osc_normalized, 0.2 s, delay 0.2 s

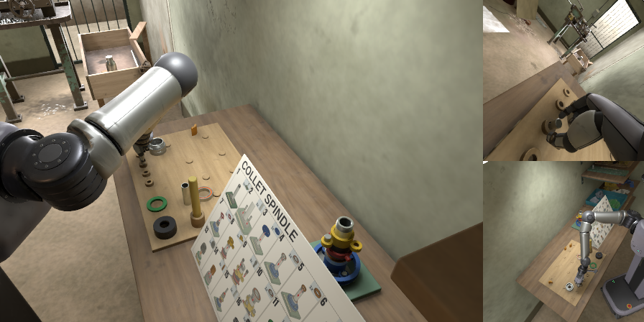R 514 -17 44, 0 0 -100, 84 54 0, 18, tips 12 18 105, 12 60 106, 6 37 62, -8 34 55. Base. Camera -279 -522 730, 76 17 -62, 21 -98 -1

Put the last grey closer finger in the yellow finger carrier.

[-0.002, 0.002, 0.001, 0.000, 0.000, 0.000, 0.84, 0.000, 0.008, 0.000, 0.006, -0.019, 0.001, 0.000, 0.000, 0.000, 0.000, 0.000, 0.000, 0.000, 0.000, 0.000]
